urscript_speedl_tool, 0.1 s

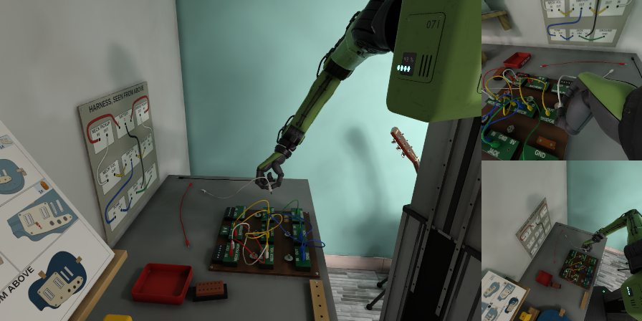R 94 509 954, 7 81 -58, -99 15 9, 0, tips 19 35 106, 19 54 108, 6 45 63, -10 43 56. Base. Camera 1412, -1 38 92, 100 2 0

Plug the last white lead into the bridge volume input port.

speedl(in_tool([0.015, 0.022, 0.036, -0.32, 0.32, -0.12]), a=5)
rq_move(254)
set_thumb([0.000, 0.000, 0.000])
set_index([0.000, 0.000, 0.000])
set_middle([0.000, 0.000, 0.000])
set_ring([0.000, 0.000, 0.000])
set_base([0.000, 0.000, 0.00])
